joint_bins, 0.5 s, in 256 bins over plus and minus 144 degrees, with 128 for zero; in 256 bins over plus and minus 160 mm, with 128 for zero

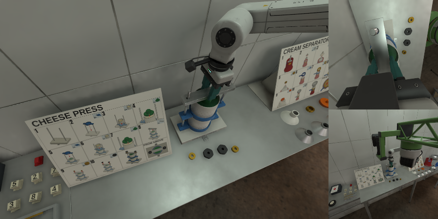R joints 60 94 -109 95 -88 70 -56, 788 -110 239, 1 0 -100, -100 1 -1, 36. Torso joints 608. Base. Camera 508 169 667, 52 -20 -83, -36 -93 0

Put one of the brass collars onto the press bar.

128 128 128 128 128 128 128 135 128 128 128 128
